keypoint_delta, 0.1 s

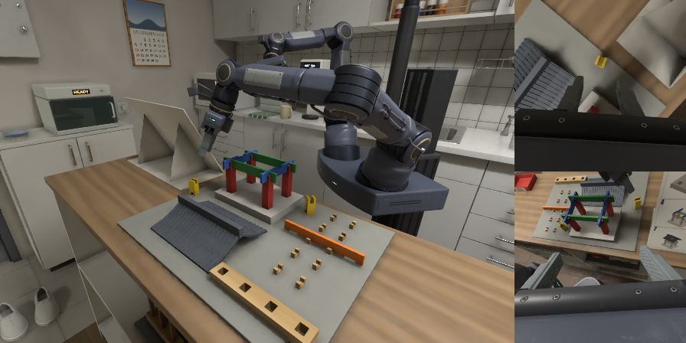R 34 67 975, -17 65 -74, -91 19 38, 110. L -150 231 716, -39 92 0, 11 4 99, 46. Base. Camera 1269, 0 38 92, 100 -1 0

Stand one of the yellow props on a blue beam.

R500500500 L478515488522502513502504517 B500500500
